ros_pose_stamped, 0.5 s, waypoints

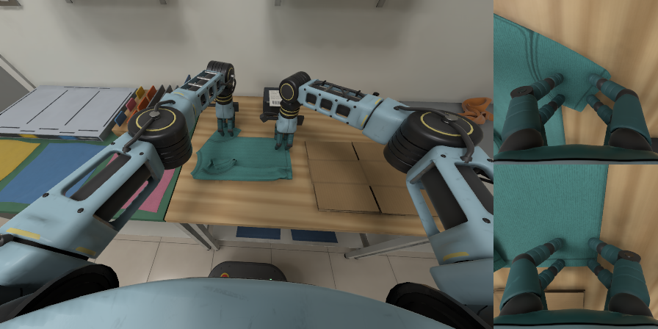R 575 -109 16, 0 0 -100, 100 0 0, 34, tips 19 -25 131, 19 25 131, -19 25 131, -19 -25 131. L 637 106 17, 0 0 -100, 100 -1 0, 34, tips 19 25 131, 19 -25 131, -19 -25 131, -19 25 131. Base. Head 3 54. Camera 127 3 489, 58 3 -82, 5 -100 0
right_pose: {position: {x: 0.5753, y: -0.1091, z: 0.0160}, orientation: {x: -0.709, y: -0.706, z: 0.000, w: 0.000}}
right_gripper: {position: 0.0338}
right_thumb: {thumb_x: 0.0188, thumb_y: -0.0249, thumb_z: 0.1307}
right_index: {index_x: 0.0186, index_y: 0.0251, index_z: 0.1310}
right_middle: {middle_x: -0.0186, middle_y: 0.0255, middle_z: 0.1308}
right_ring: {ring_x: -0.0186, ring_y: -0.0253, ring_z: 0.1307}
left_pose: {position: {x: 0.6367, y: 0.1064, z: 0.0167}, orientation: {x: 0.709, y: 0.705, z: -0.002, w: 0.001}}
left_gripper: {position: 0.0336}
left_thumb: {thumb_x: 0.0186, thumb_y: 0.0247, thumb_z: 0.1310}
left_index: {index_x: 0.0186, index_y: -0.0251, index_z: 0.1308}
left_middle: {middle_x: -0.0186, middle_y: -0.0249, middle_z: 0.1309}
left_ring: {ring_x: -0.0186, ring_y: 0.0250, ring_z: 0.1308}
base: {forward: 0.0000, left: 0.0000, turn_left: 0.000}
head: {pan: 0.049, tilt: 0.951}

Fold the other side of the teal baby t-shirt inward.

right_pose: {position: {x: 0.5752, y: -0.1091, z: 0.0130}, orientation: {x: -0.709, y: -0.706, z: 0.001, w: 0.000}}
right_gripper: {position: 0.0341}
right_thumb: {thumb_x: 0.0188, thumb_y: -0.0248, thumb_z: 0.1316}
right_index: {index_x: 0.0186, index_y: 0.0253, index_z: 0.1310}
right_middle: {middle_x: -0.0186, middle_y: 0.0245, middle_z: 0.1308}
right_ring: {ring_x: -0.0186, ring_y: -0.0251, ring_z: 0.1307}
left_pose: {position: {x: 0.6358, y: 0.1065, z: 0.0136}, orientation: {x: 0.709, y: 0.705, z: -0.002, w: 0.000}}
left_gripper: {position: 0.0346}
left_thumb: {thumb_x: 0.0186, thumb_y: 0.0257, thumb_z: 0.1310}
left_index: {index_x: 0.0186, index_y: -0.0245, index_z: 0.1309}
left_middle: {middle_x: -0.0186, middle_y: -0.0244, middle_z: 0.1309}
left_ring: {ring_x: -0.0186, ring_y: 0.0249, ring_z: 0.1308}
